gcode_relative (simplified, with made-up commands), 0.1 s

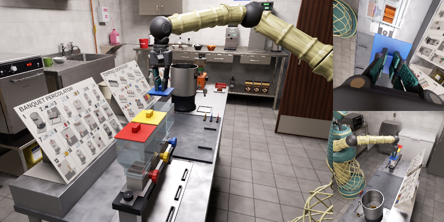R 857 -80 348, 0 0 -100, 100 -9 0, 15. Base. Camera 642 829 614, 19 -91 -38, -98 -21 0

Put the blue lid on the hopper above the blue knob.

G91 G1 X-4.0 Y20.1 Z10.5 A0.0 B0.0 C0.0 S7.4
